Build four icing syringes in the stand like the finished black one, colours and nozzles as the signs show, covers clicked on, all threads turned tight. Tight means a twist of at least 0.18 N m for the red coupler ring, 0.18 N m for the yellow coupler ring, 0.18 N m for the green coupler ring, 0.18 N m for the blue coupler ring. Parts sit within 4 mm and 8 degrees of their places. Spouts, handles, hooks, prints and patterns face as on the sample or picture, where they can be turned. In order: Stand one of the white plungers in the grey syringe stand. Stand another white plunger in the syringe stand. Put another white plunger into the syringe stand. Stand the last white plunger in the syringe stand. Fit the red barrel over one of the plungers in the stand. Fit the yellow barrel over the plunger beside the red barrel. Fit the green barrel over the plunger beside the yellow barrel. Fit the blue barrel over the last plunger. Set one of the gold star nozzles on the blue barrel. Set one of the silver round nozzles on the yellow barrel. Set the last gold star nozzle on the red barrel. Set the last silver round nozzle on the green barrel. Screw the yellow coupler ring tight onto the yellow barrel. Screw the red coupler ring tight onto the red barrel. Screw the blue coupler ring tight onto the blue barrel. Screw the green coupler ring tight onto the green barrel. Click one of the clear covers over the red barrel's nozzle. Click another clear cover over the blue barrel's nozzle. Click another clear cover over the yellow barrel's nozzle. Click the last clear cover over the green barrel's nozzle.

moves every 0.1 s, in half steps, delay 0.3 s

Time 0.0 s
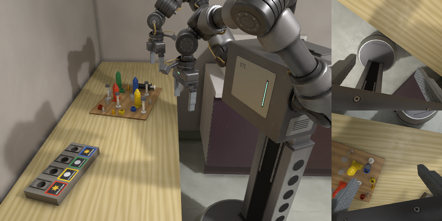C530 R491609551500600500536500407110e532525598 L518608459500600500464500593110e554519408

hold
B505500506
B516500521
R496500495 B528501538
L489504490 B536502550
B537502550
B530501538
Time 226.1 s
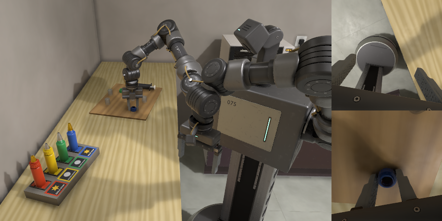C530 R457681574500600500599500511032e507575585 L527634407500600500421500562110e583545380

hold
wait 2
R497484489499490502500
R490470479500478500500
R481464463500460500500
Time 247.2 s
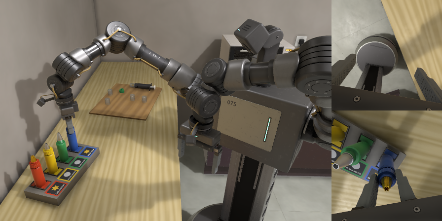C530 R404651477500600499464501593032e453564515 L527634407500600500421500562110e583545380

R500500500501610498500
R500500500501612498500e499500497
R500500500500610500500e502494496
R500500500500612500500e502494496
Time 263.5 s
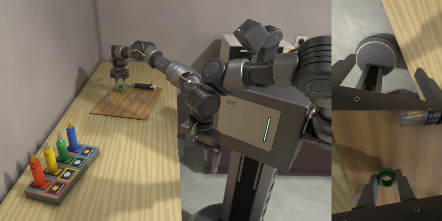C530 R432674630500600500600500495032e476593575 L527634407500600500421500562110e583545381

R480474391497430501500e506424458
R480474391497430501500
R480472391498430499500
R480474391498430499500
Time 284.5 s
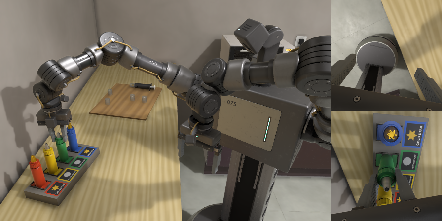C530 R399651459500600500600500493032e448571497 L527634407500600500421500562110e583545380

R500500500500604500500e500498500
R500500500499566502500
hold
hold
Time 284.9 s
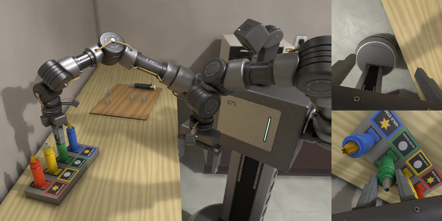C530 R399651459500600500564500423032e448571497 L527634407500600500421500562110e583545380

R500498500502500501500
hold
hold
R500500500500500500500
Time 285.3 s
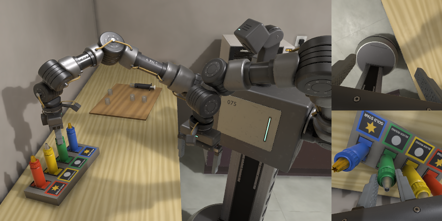C530 R399651459500600500539500408032e448571498 L527634407500600500421500562110e583545380

R499500502500500500511
hold
hold
hold
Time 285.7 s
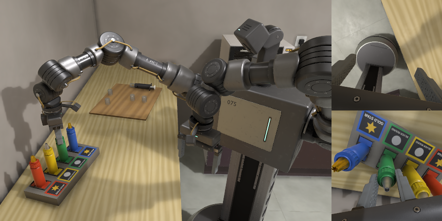C530 R399651459500600500539500408032e448571497 L527634407500600500421500562110e583545380

hold
hold
R501498498500456500500
R501498498500412500500
R500498500500392500500
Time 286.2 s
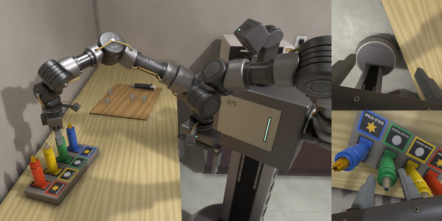C530 R399651459500600500539500408043e448571497 L527634407500600500421500562110e583545380

R502500501500388500500
R500500500500388500500
R500500500500390500500
R500500500500390500500
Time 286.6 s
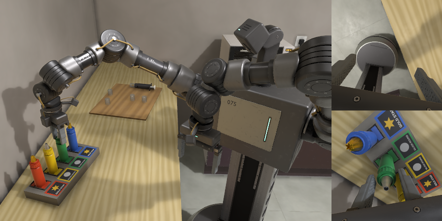C530 R399651459500600500584500446043e449568496 L527634407500600500421500562110e583545380

R500498500500390500500
R502500501500390500500
R502500501500388500500e506492496
R500500500500388500500e501500503
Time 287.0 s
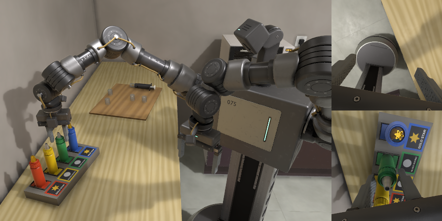C530 R399651459500600500597500523043e452564494 L527634407500600500421500562110e583545380

R500500500500390500500e498502504
R500500500500390500500e499502502
R501498498500390500500e499502502
R501498498500388500500
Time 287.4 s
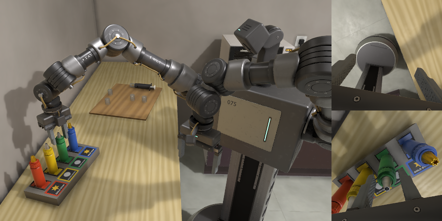C530 R399651459500600500551500586043e453562493 L527634407500600500421500562110e583545380

R500500500500390500500e503496499
R502500501500390500500e499502502
R500500500500388500500e498502504
R500500500500388500500e500498500
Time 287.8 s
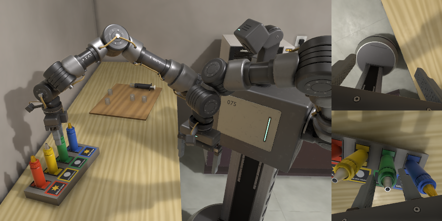C530 R399651459500600500474500597043e454562493 L527634407500600500421500562110e583545380

R500498500500388500500e500500500
R502498501500388500500e498502499
R500498500500390500500e499502502
R500500500500390500500e500500500
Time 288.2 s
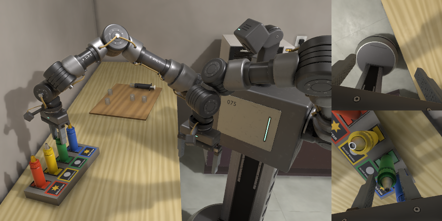C530 R399652459500600500413500549043e453562493 L527634407500600500421500562110e583545380

R500500500500396500500
R502500501500432500500e502496496
hold
R500500500
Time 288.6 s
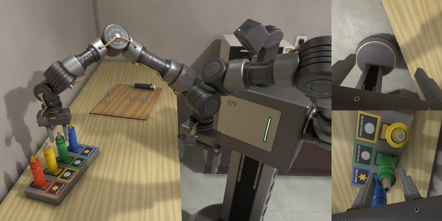C530 R399651459500600500404500472043e453562493 L527634407500600500421500562110e583545380

R500500500500500500460
R501500498500500500460
R501498498500500500461
hold
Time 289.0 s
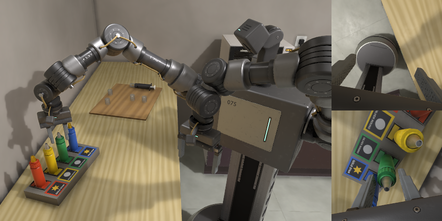C530 R399651459500600500411500454043e454561493 L527634407500600500421500562110e583545380

hold
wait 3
R500500500500546500500
R500500500500590500500
R500500500500610500500
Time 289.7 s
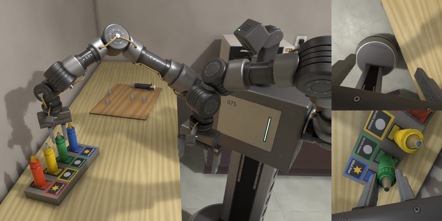C530 R399651459500600500412500453032e454561493 L527634407500600500421500562110e583545380

R500500500499612502500
R500500500499614502500
R500500500499612502500e486524515
R500498500500612500500
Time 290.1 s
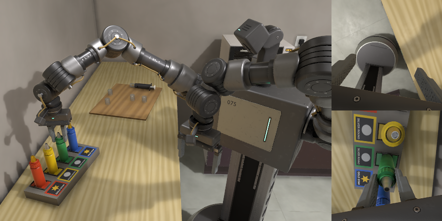C530 R399651459500600501400500502032e452564494 L527634407500600500421500562110e583545380

R500500500500612500500
R498500499499612502500
R500500500499612502500
R500500500499612502500e496504503
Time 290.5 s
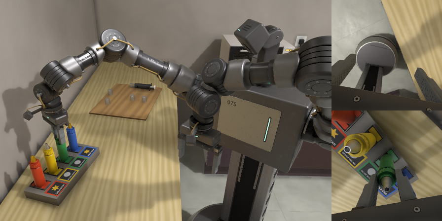C530 R399652459500600501433500574032e450568496 L527634407500600500421500562110e583545380

R500500500500612500500
R500498500500612500500e501498498
R500498500500612500500e503496499
R501498498500612500500
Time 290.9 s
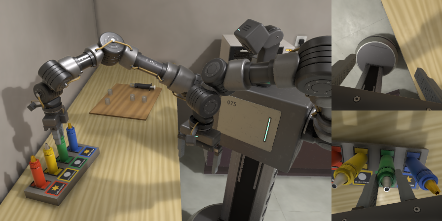C530 R399652459500600500507500600032e448571498 L527634407500600500421500562110e583545380

R501498498500612500500e500498500
R500500500500612500500
R500500500499614502500e500498504
R500500500499614502500e502496501
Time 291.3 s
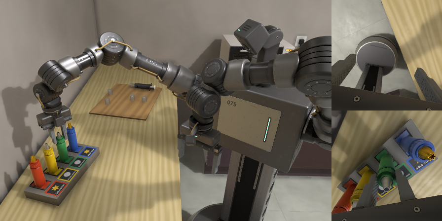C530 R399652459500600500577500564032e448571497 L527634407500600500421500562110e583545381

R500500500500610500500
R500498500500594500500e500500500
R500500500500578500500
R500498500500558500500
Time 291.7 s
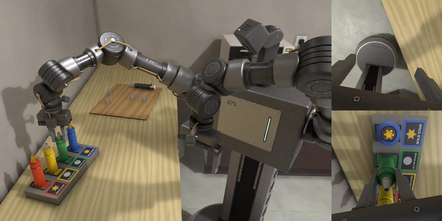C530 R399652459500600500599500489032e448571498 L527634407500600500421500562110e583545380

R500498500499544502500e500496500
R500500500499532502500
R500500500501524503500
R500500500500520500500
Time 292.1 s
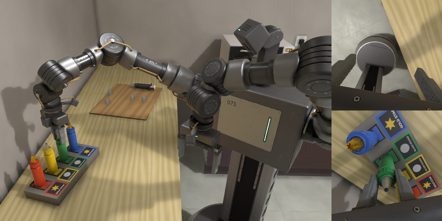C530 R399652459500600500577500436032e448572497 L527634407500600500421500562110e583545380

R500500500500516500500
hold
hold
hold
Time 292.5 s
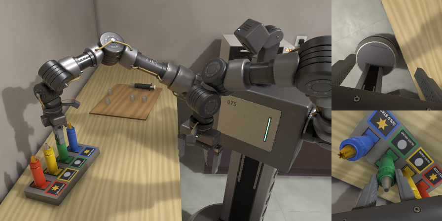C530 R399652459500600500564500423032e448571498 L527634407500600500421500562110e583545380

R500500500500502500513
hold
hold
hold
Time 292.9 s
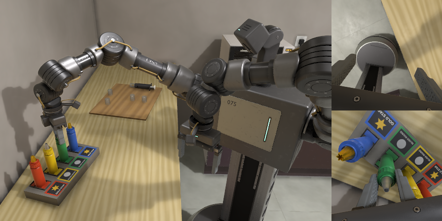C530 R399652459500600500562500422032e448571498 L527634407500600500421500562110e583545380

R500498500500502500500
hold
hold
hold
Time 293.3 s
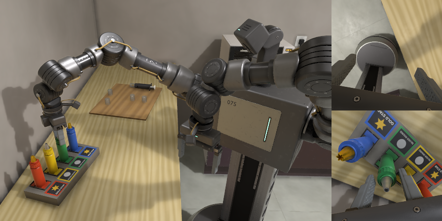C530 R399652459500600500562500421045e448571498 L527634407500600500421500562110e583545380

R500478500
R502454501
R508430511e528448494
R518420530503498499500e536438505
R532432559505496496500e538438535
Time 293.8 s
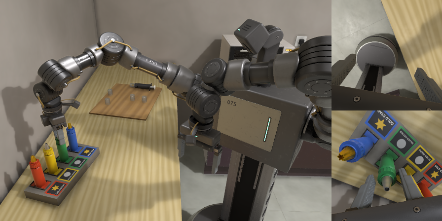C530 R399650459500600500561500421045e448571498 L527634407500600500421500562110e583545380

R545458584505496494500e531454566
R551482598505496494500e529464583
R551498603506496492500e529476587
R552512601506496492500e529480583
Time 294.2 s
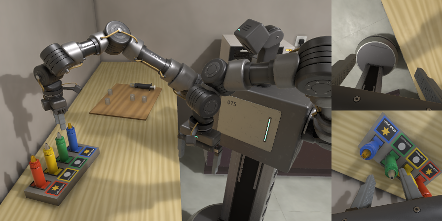C530 R402636465501600501562501422045e455559500 L527634407500600500421500562110e583545380

R553522597506496492500e530488578
R553528597506494492500e526498581
R551528598506494492500e528498573
R549528597505496494500e531496566
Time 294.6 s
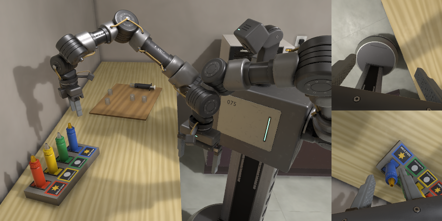C530 R413634486505600505564500424045e461553518 L527634407500600500421500562110e583545380

R551528598505496494500e534500565
R552528596507496495500
R552528596508496493500
R549528597508494493500
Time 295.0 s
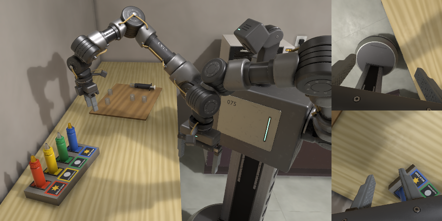C530 R423640506510599509567500426045e467553534 L527634407500600500421500562110e583545380

R549528597505494494500e537498546
R549526597505496494500e540494541
R551524598507496495500
R552526596507496495500
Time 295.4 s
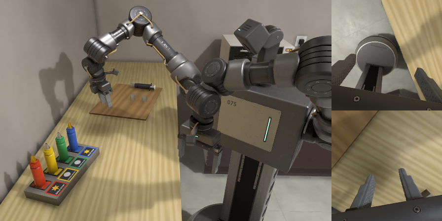C530 R434647527514598514570500428045e474555548 L527634407500600500421500562110e583545380

R552528596507496495500
R549528597507496495500
R549526597508494493500
R551526598508494493500
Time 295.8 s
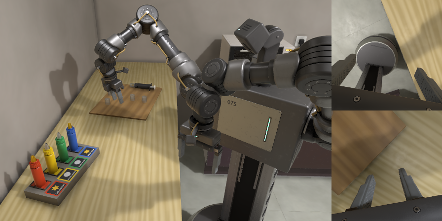C530 R444652547517597518572500431045e482555557 L527634407500600500421500562110e583545380

R549526597507496495500
R549526597507496495500
R549526597507496495500
R548526594507494495500
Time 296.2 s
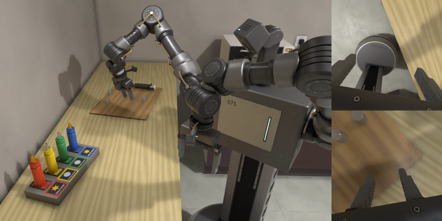C530 R455658568521595523575500433045e489556564 L527634407500600500421500562110e583545380

R545524588506496496500
R539520574506496496500e509504509
R529516558e502500501
R520510540504498497500e500502500
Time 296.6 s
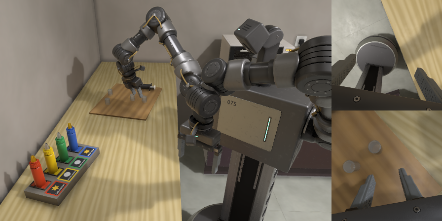C530 R465664588524593528577499436045e495558569 L527634407500600500421500562110e583545380

R511504522
R504502509
hold
hold
